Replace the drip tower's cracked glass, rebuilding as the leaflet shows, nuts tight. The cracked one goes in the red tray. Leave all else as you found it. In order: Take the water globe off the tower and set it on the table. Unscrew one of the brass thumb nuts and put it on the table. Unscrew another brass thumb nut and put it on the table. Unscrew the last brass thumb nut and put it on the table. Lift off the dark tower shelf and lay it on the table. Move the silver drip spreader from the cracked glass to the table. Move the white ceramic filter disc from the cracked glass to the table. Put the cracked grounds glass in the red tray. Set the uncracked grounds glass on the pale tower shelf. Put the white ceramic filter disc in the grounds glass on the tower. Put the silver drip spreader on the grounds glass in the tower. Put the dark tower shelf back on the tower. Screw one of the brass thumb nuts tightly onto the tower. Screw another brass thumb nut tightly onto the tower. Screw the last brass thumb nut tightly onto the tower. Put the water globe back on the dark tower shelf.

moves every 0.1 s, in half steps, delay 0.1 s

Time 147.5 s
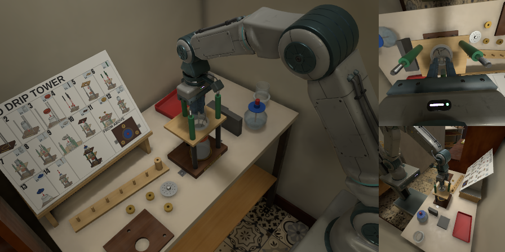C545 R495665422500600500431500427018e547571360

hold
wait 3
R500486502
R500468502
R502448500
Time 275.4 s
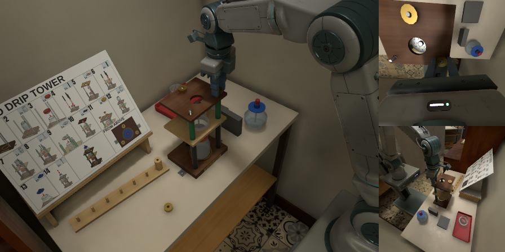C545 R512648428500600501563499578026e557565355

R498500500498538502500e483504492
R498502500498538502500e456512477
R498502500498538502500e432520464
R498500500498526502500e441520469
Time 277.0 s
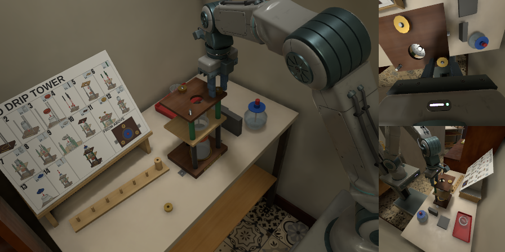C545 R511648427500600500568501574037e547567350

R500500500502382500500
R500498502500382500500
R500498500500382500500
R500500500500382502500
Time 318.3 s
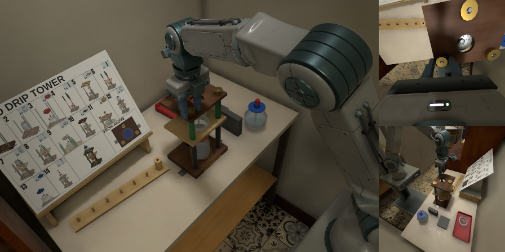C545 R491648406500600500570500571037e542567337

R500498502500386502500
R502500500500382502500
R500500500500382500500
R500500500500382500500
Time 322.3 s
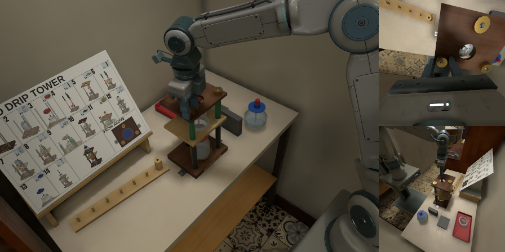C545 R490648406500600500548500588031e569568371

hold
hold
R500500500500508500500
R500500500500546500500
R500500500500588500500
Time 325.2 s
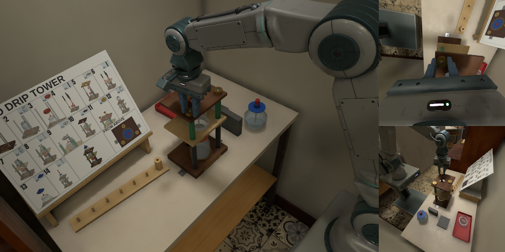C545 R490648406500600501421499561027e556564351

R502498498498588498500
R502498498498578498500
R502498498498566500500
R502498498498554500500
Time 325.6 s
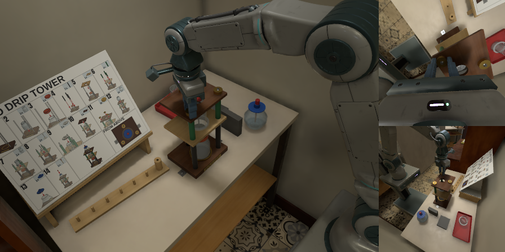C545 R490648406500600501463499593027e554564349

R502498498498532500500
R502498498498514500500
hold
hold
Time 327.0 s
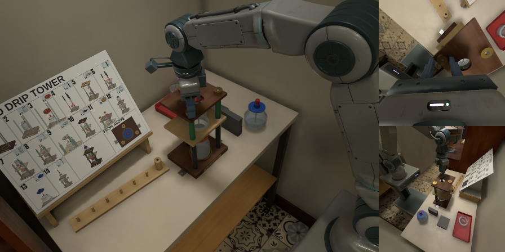C545 R491645406500600500488500599038e554564348

R555468546498500514500
R573488565498500518500
R584504574498500522500
R584512574498500522540
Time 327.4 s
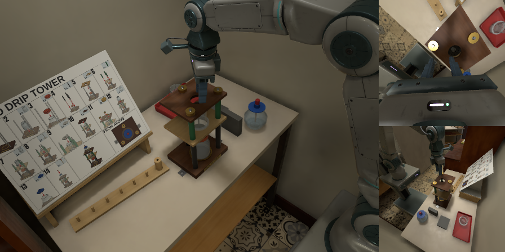C545 R501639415492600499487500599038e561561349

R583526570498500522540
R581538569498500522540
R575552567498500522528
R571560564498500522500
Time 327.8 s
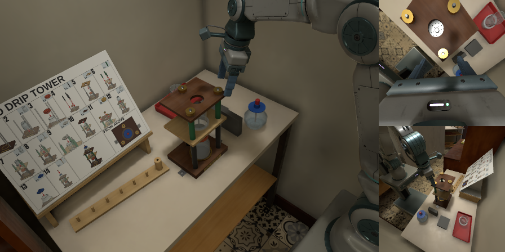C545 R517644429477597497487500599086e567561354

R568568560498500522500
R564572557498500522500
R564576557498500522500
R562576555498500520500
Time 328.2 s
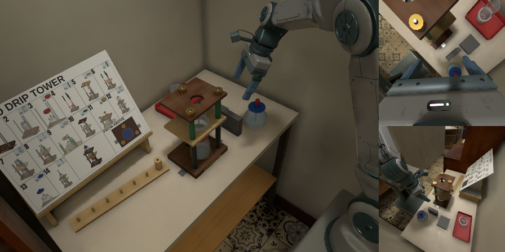C545 R532657442462592495487500599105e570565366

R560572553498500520500e533542578
R555564548498500518500
R544548539500500514500
R527532525501500510500
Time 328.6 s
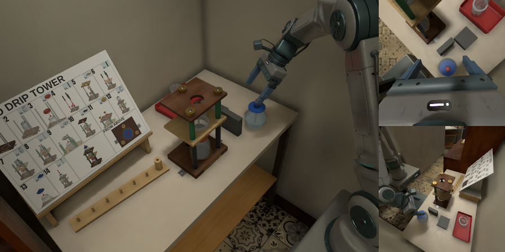C545 R544672453450586493487501599105e576574382

R511514511
hold
hold
hold
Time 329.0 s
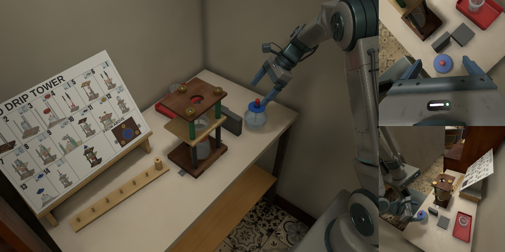C545 R548676456446584493487500599105e578577387

hold
R500512500
R500528500
R500554500
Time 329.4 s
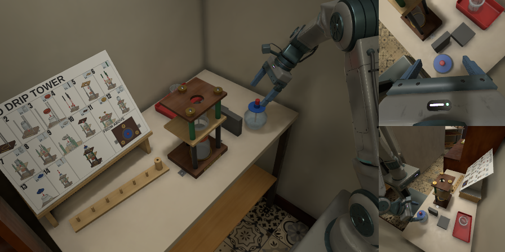C545 R548678456446584493487500599105e578577387

R500570502
R498580500498502500500
R498580500
R500572500
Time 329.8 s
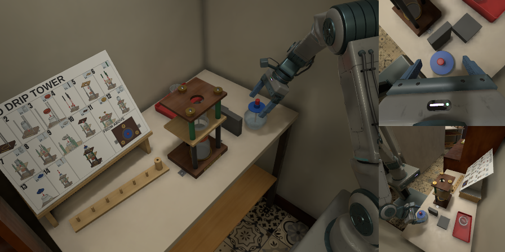C545 R547692456446584493487501599105e578583393

R500564502
R500548500
R500536500
R500518500
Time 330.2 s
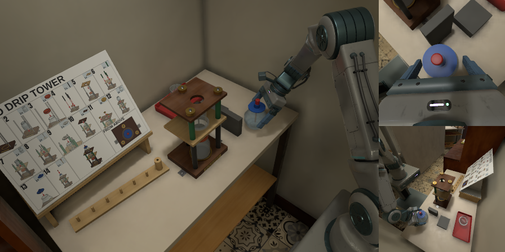C545 R547703456446584492487501599105e578590399

hold
R500500500
hold
R500500500500500500494
hold
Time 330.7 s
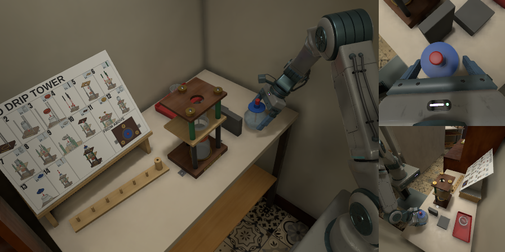C545 R547706456446584493487501599105e578591401

R500500500500500500494
hold
R500500500500500500494
hold
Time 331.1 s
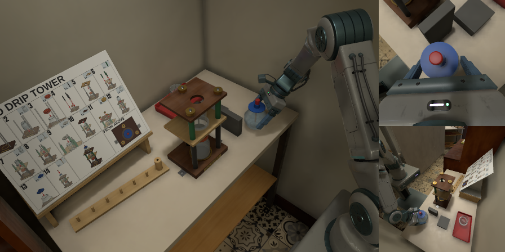C545 R547706456446584493487501599093e578591401

R500498500500500500494
hold
hold
hold
R500486500502500500494
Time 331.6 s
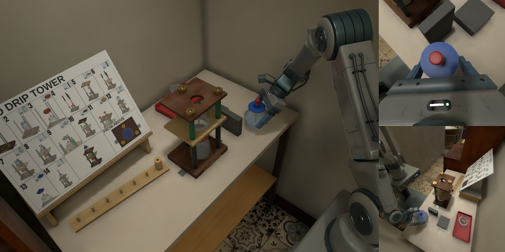C545 R547706456446584493487501599086e578591401

R500468500
R496438496500498500500
R489414491
R478398483500496500500
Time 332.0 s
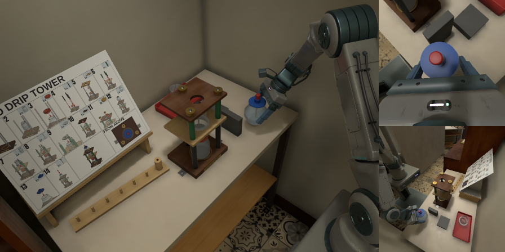C545 R547697456446584493487500599086e578588398

R466396476500494500500
R461396473500492500500
R457396473498490500500
R457396473498490500500
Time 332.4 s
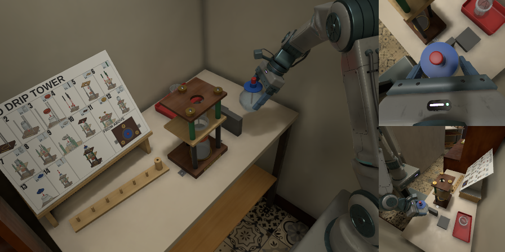C545 R540676451447584491483500599086e576577386

R457396473500492500500
R459396471500492500500
R459394471500492502500
R457398473500490500500
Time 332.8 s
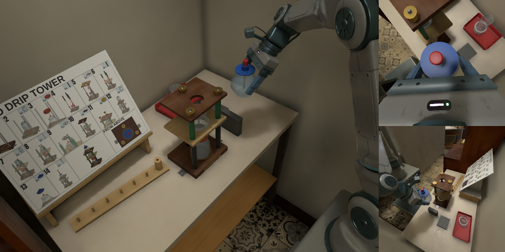C545 R532657447447584488478500598086e574569375

R457398473500490500500
R451402468500492500500
R444410464500492502500
R429428454500490500500
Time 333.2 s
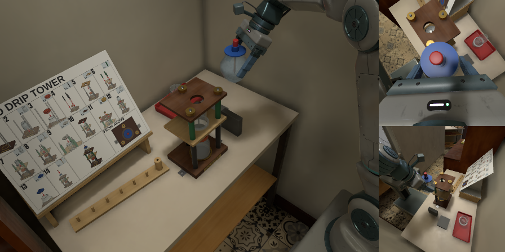C545 R522634440448584485471500596086e574564366

R417450448498490500500
R408480443498490500500
R410508444500492500500
R421530451500494500500
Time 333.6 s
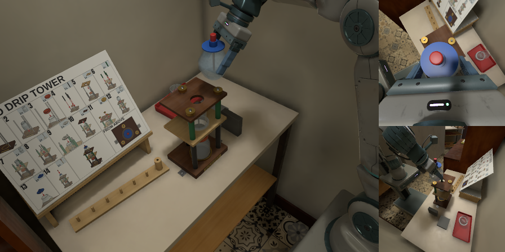C545 R505626429450584480465501594086e571563361

R440540461500494502500
R466542480
R489536493
R500520500
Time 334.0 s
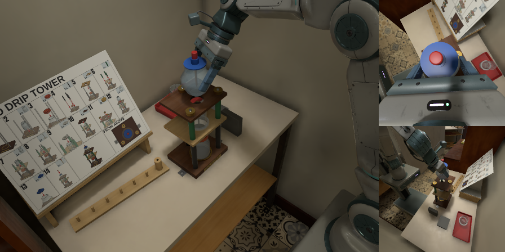C545 R494634422450584479462501592086e567563360

hold
R500500500
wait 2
R500506500
R500512500
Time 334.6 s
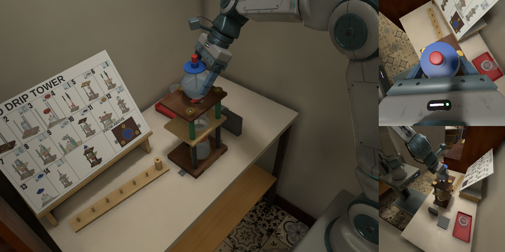C545 R494636422450584479462500592086e567564361

R500516502
R500516502
R500516500
R500514498
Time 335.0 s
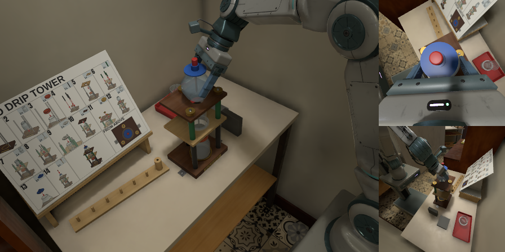C545 R494638422450584479462500592086e566564361

R500514500
R500512500
hold
hold
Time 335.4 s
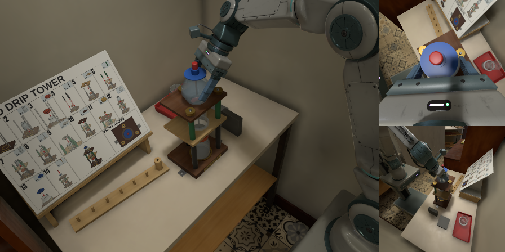C545 R494642422450584479462500592086e566564362

hold
R500500500502500500519
hold
hold
hold
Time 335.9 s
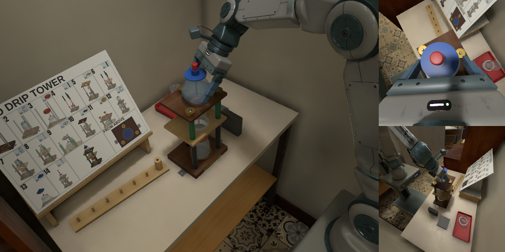C545 R494642422450584479462500592105e566564362

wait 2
R502486500
R502468500
R502438500
R506416503
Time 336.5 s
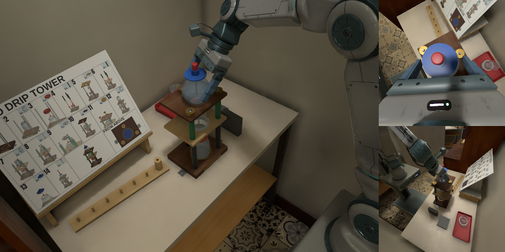C545 R494640422450584480462500592105e566564361

R515400506
R527394511
R535398514
R535408514
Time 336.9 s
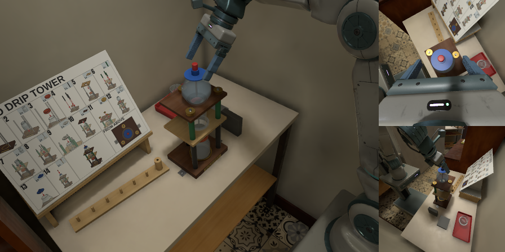C545 R497620423450584480462499592105e569562358

R527432511
R517458508
R508482505
hold
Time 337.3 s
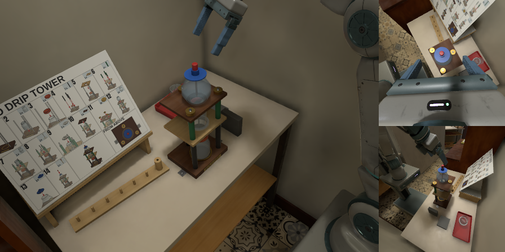C545 R503605426450584480462499592105e571562358

hold
hold
R500500500
hold
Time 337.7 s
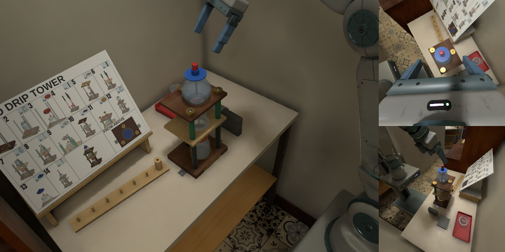C545 R503605426450584479462500592105e571562358

hold
hold
hold
hold
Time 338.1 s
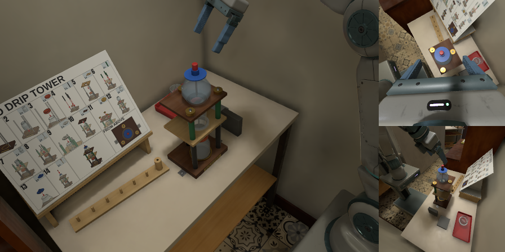C545 R503605426450584479462500592105e571562358

done
